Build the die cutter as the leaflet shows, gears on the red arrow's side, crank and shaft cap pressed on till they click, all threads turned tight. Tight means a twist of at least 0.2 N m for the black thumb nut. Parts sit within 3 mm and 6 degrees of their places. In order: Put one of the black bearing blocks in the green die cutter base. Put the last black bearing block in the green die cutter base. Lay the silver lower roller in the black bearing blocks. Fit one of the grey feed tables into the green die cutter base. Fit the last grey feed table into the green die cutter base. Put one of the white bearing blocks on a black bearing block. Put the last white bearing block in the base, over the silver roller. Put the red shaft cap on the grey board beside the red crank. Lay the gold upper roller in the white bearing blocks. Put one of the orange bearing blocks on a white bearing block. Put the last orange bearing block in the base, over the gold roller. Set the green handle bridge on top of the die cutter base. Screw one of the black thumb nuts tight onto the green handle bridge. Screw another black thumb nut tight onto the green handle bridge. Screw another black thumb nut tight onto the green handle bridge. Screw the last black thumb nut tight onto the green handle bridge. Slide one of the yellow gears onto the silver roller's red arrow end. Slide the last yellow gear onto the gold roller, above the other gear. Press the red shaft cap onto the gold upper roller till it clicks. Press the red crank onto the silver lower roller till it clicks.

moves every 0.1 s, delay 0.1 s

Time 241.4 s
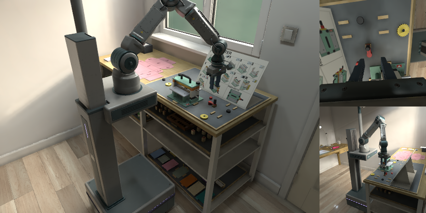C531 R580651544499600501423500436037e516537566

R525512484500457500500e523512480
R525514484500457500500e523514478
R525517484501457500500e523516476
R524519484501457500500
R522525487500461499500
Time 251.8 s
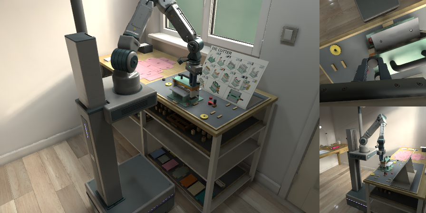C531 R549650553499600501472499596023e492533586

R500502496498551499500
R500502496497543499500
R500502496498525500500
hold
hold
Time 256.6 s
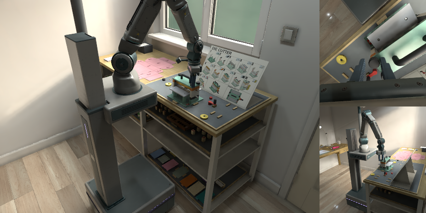C531 R549650552500600498484502599028e504520529

hold
R500500497
hold
hold
R500500497500526500500
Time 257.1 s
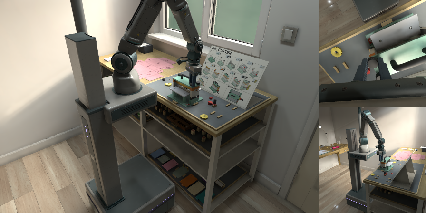C531 R549650552500600499470501595023e505521528

R500500497500550500500
R500500496499563500500
R500500496499565499500
R499500496499565499500
R499500496499565499500
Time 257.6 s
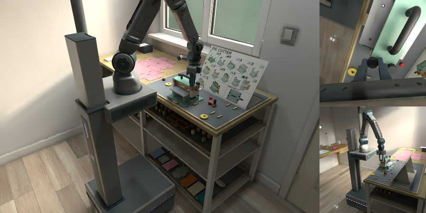C531 R549650552500600500553500585023e503520533

R499500496499565500500
R499500497499565500500
R499500497498565499500
R499500497498565499500
R499500497499565499500
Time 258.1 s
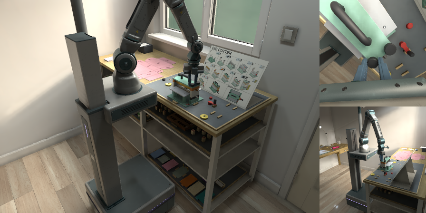C531 R549650552500600499600500491023e501519541

R499500497499565499500
R499500497499565499500
R499500497499565499500
R499500497499565499500
R499500497499565499500
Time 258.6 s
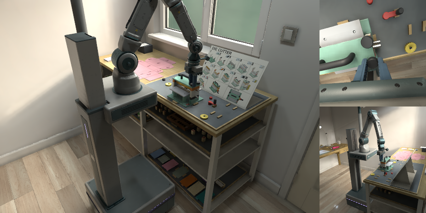C531 R549650553500600500537500407023e499520550

R499500497499566499500
R499500497499566499500
R499500497499565500500
R499500497499565500500
R499500497499565499500
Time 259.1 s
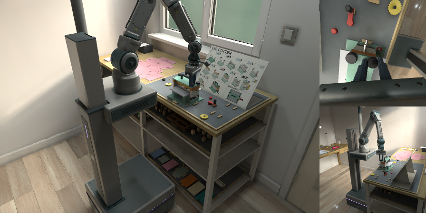C531 R549650553500600501434500425023e497521559

R499500496499565499500
R499500496499565499500
R499500496499565499500
R499500496499565499500
R499500496499565499500
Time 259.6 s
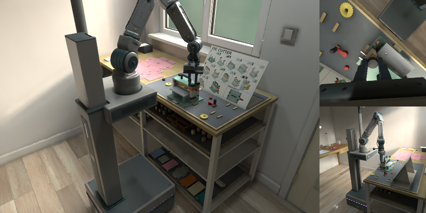C531 R549651553500600501403500525023e495525570

R499500496498565499500
R499500496498565499500
R499500496498565499500
R499500496499565499500
R500500496498566499500
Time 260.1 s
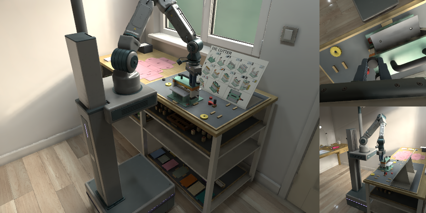C531 R549651553500600502478499598023e492532583

R500500496498561499500
R500500496498541499500
hold
R500500496499505500500
hold
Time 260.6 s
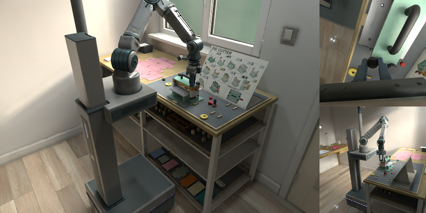C531 R549651553500600501545499589023e491539593

hold
R500500499500500500500
hold
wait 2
R500500500500500500500
hold
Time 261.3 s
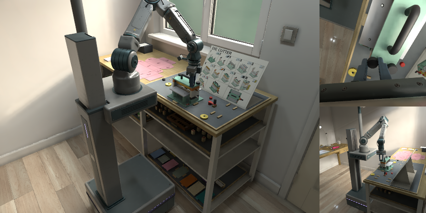C531 R549651553500600502545498589023e491539593

hold
hold
R500500500500500500500
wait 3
R500500498499478500511
R500500496499453500500
R499500496499439501500
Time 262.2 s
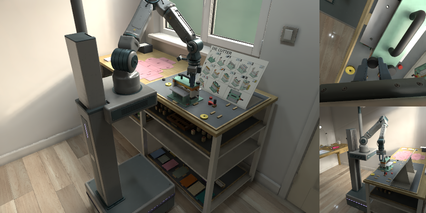C531 R549651553500600501526499597034e491538592

R500499498500437501500
R500499501500437501500
R500499501501437501500
R500500500501437501500
R500500500500437501500
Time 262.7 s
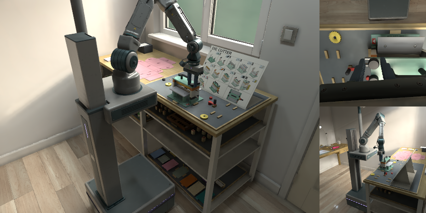C531 R548651552500600500426500567034e493529578

R500500500500437501500
R500500500500437501500
R500500500501437501500e505492479
R500500500501437501500
R499500500500437501500
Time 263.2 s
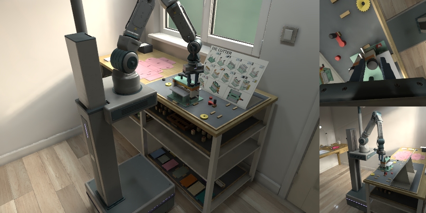C531 R548651552500600500407500463034e496523566

R500500500500437501500
R500500500500437501500
R500500500500437501500
R500500500500437501500
R500500500500437501500
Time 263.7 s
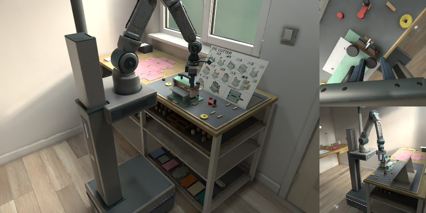C531 R548651552500600499491500400034e498521555

R500500500500437501500
R500500500500437501500
R500500500500437501500
R500500500500437501500
R500500500501438501500
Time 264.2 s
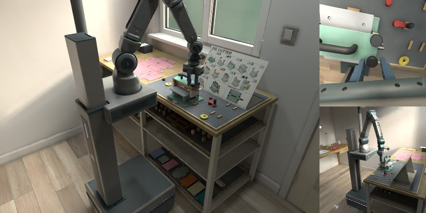C531 R548651552500600499585499448034e500519546

R500499499501438501500e504500486
R500499499500437501500
R500500500500437501500
R500501501500437501500
R500500500500437501500
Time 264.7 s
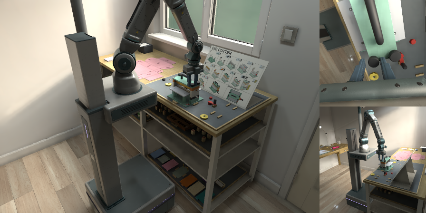C531 R548651551500600499585501552034e502519538

R500500500500437501500
R500500500501437501500
R500500500501437501500
R500500500501441501466
R500500500500462500500
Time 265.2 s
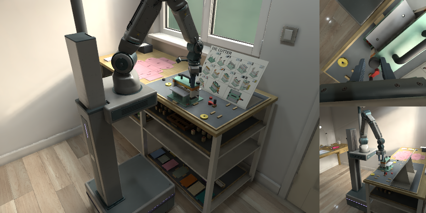C531 R548651551500600498491502600034e505520529

R500500499500484500500
R501500497
hold
hold
R501500497499526500500
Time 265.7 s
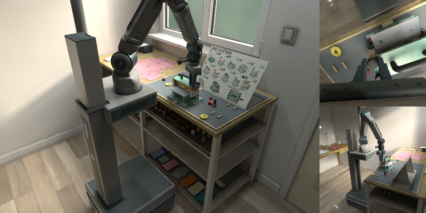C531 R548651552500600499467501594024e505521526

R500500497499551500500
R500500496499564499500
R500500496499565499500
R500500496499565499500
R500500496499565499500
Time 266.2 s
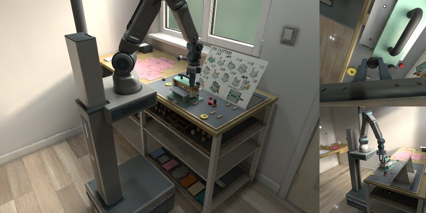C531 R548651552500600499551501586024e504520532

R500500496499566499500
R500500496499566499500
R500500495499565499500
R500500495499565499500
R499500495499566500500
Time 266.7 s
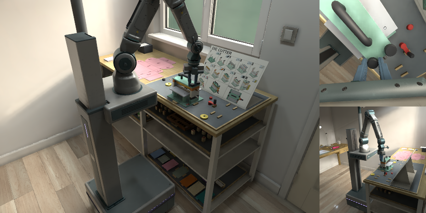C531 R549651553500600500600500494024e502519540

R499500495499566500500
R499500496498565500500
R499500496498565500500
R498500496498565499500
R498500496498565499500
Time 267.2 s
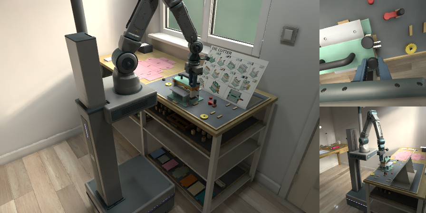C531 R549651553500600501539501408024e500520548

R498500496499565499500
R498500496499565500500
R498500497499565500500
R498500497499565500500
R498500497499566500500
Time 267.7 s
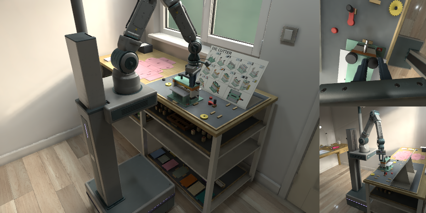C531 R549651553500600501435501424024e498521558

R499500497499566500500
R499500497498565500500
R499500497498565500500
R499500497499565499500
R499500497499565499500
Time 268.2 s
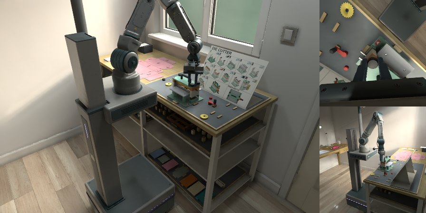C531 R549651553500600501403499524024e495524569

R500500497499565499500
R500500497499565499500
R500500497498565499500
R500500497498566499500
R500500496498566499500
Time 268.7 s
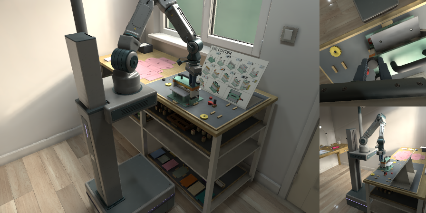C531 R548651553499600502477498597024e493531582

R501500496498562499500
R501500496498541499500
hold
hold
hold
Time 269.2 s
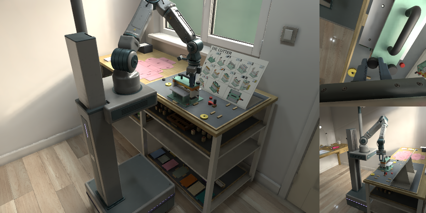C531 R549651553500600502544498590024e492538591

R500500499500500500500
hold
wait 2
R500500500500500500500
hold
hold
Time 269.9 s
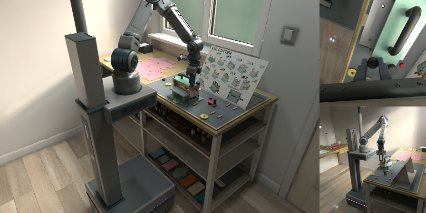C531 R549651553500600502543498590024e492538591

hold
R500500500500500500500
hold
hold
hold
R500500498498481499510
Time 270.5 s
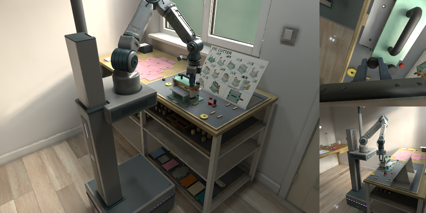C531 R549651553500600502542498591024e492538591

R500500496499457500500
R501500496499443500500
R502499498500441501500
R500499500500440501500
R500499501501440501500
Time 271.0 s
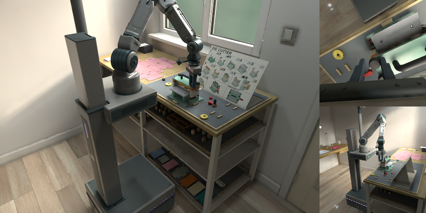C531 R549651552500600500465500594034e493532583

R500499500501440501500
R500499500500440501500
R500500500500440500500
R500500500501440501500
R500500500501440501500
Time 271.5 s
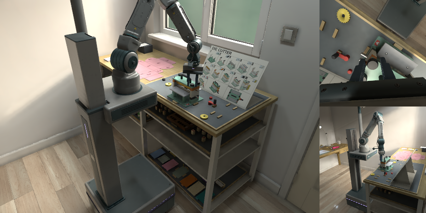C531 R548651552500600500403500526034e495525570

R500500500500440501500
R500500500500441501500
R500500500500441501500
R500500500500440501500e504496484
R500500500500440501500
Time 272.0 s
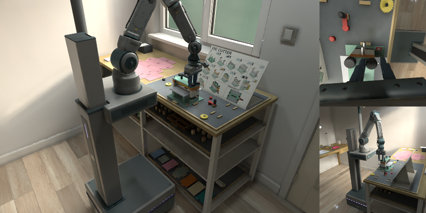C531 R548651552500600500437500422034e498521559

R500500500500440501500
R500500500501441501500
R500500500501441501500
R500500500500440501500
R500500500500440501500
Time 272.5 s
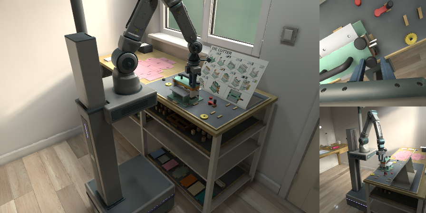C531 R548651552500600500536500407034e499520550

R500500499500440501500
R500500499500441501500
R500500500500440501500
R500500501500440501500e503500487
R500500500501440501500
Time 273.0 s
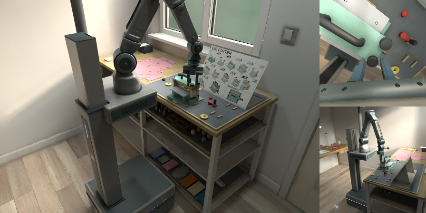C531 R548651552500600499599500486034e502519542

R500500500501441501500
R500500499500441501500
R500500500500440500500
R500500501500440501500
R500500500501440501500
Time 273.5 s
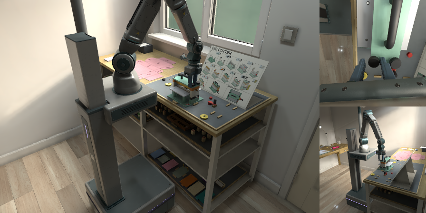C531 R548651551500600498562501579034e503520534

R500500500501444501466
R500500500500464500500
R500500500500485500500
hold
hold
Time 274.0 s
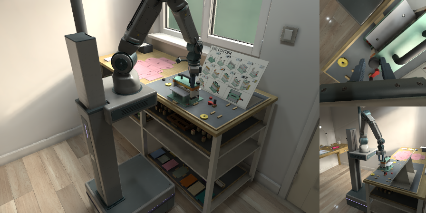C531 R548651551500600498502502600030e505521527

hold
hold
R500500496
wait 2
R500500496499525500500
R500500496499548500500
R500500496499560499500
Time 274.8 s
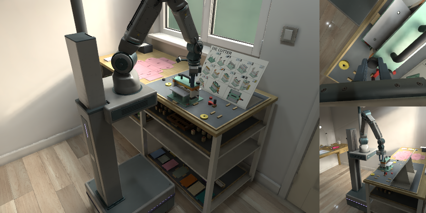C531 R548651552500600499522501598023e505521528

R500500496499561499500
R500500496499562499500
R500500496499562499500
R500500496499562499500
R499500496499562499500
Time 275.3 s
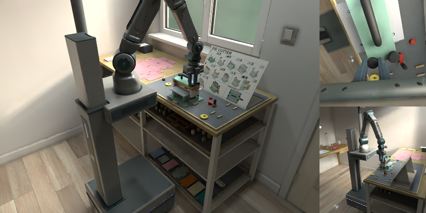C531 R549651552500600500595500530023e503520536

R499500496499562499500
R499500496499561499500
R499500496499561499500e494500521
R499500496498562499500
R499500496498562499500
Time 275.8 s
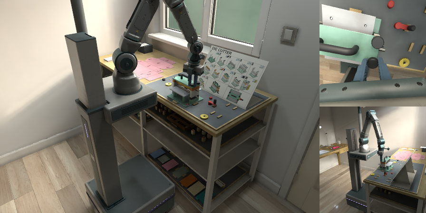C531 R549651553500600500574500433023e501520545

R499500496499562499500
R499500496499562499500
R499500496499562499500
R499499496499561500500
R499499496499561500500
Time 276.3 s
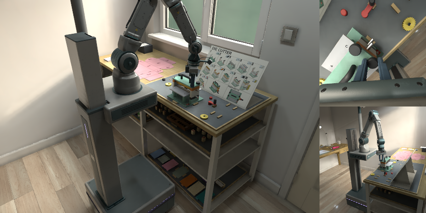C531 R549651553500600501478501403023e499520554

R499499496499562500500
R499499496499560499500
R499499497498551499500
R499499497499541500500
R499499497499535500500
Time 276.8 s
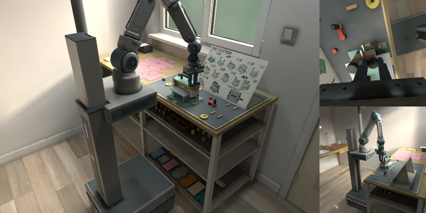C531 R549651553500600500408500462023e497522563

R499499497499534500500
R499499497499534500500
R499499497499534499500
R499499497499533499500
R499499496499533499500
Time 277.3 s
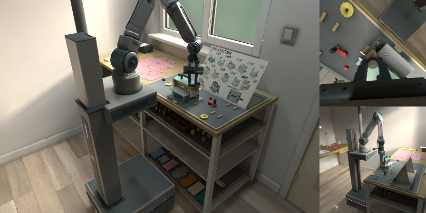C531 R549651553500600501401500513023e496525569

R499499496499534499500
R500499496499534499500
R500499496499534499500
R500499497499533499500
R500499497499526499500
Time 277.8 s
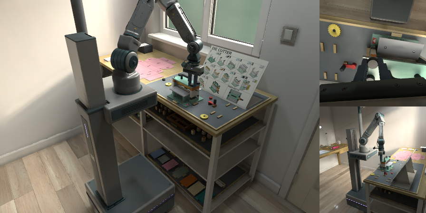C531 R549651553500600501426499567023e494528575

R500500499500499500500
hold
hold
hold
hold
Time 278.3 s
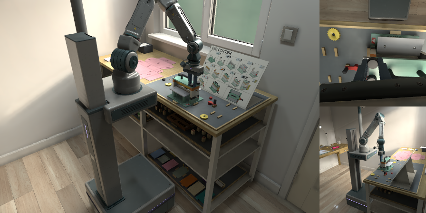C531 R549651553500600501429499571023e494528577

R500500499500511500500
R500500499500521500500
R500500499500519500500
hold
hold
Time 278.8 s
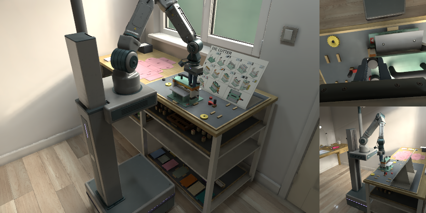C531 R549651553500600501443499582023e494529579

hold
R500500499500502500511
hold
hold
hold
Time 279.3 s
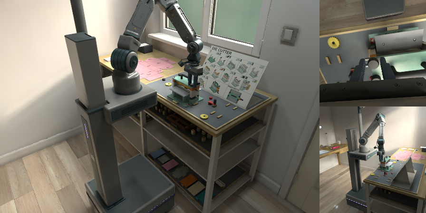C531 R549651553500600501445499584034e494529579

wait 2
R500487500
R500474501
R499460505500496499500
R496456509500489500500
R492467519500476500500
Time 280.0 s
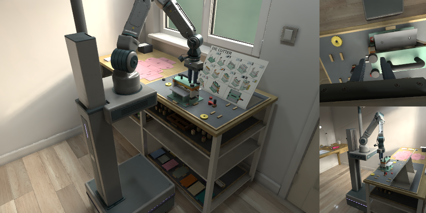C531 R548642553500600501444499583034e487525577

R487485527500463501500
R484499533499455500500
R484504534500453500503
R483507533500454501500
R483509533500454501500
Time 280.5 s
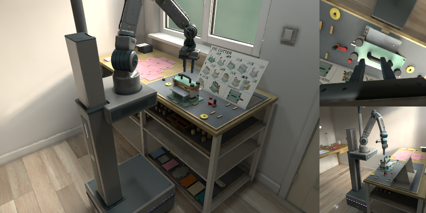C531 R542634567500600501406500535037e476518570

R484510534500454500500
R483510533501454500500
R483510533501454501500
R484511533500454501500
R484511533500454500500
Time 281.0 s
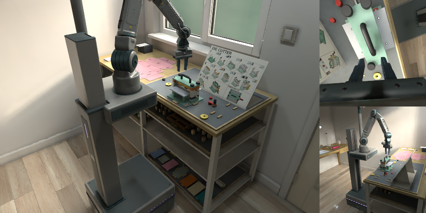C531 R535639584500600501410500455037e476518569

R483511533500454500500
R483510533501454500500
R484510533500454501500
R484511533500454501500e502507512
R483511533500454501500e502508513
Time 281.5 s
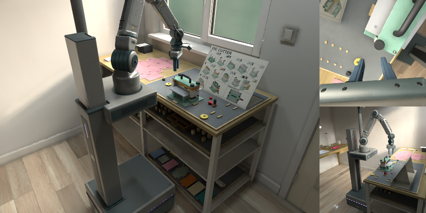C531 R527644601500600500471500404037e477520573

R483511533501454500500e503508512
R484510533501454500500
R484511533500454501500
R483511533500454501503
R483512533500455500500
